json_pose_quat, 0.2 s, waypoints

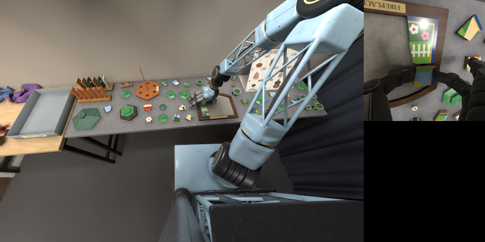R 537 24 41, -3 23 -97, -7 97 23, 37, tips 0 -31 158, 30 101 173, 0 30 160, -30 101 173. Base. Head -2 63. Camera 3 202 802, 45 -1 -89, -3 -100 0
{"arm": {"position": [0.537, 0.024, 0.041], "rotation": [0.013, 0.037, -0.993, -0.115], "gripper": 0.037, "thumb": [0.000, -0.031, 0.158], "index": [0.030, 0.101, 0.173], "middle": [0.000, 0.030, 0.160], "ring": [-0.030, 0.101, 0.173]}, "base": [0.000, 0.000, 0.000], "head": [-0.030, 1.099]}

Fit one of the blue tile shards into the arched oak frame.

{"arm": {"position": [0.537, 0.025, 0.035], "rotation": [0.012, 0.041, -0.992, -0.115], "gripper": 0.022, "thumb": [0.000, -0.028, 0.157], "middle": [0.000, 0.025, 0.158], "ring": [-0.030, 0.101, 0.174]}, "head": [-0.028, 1.099]}
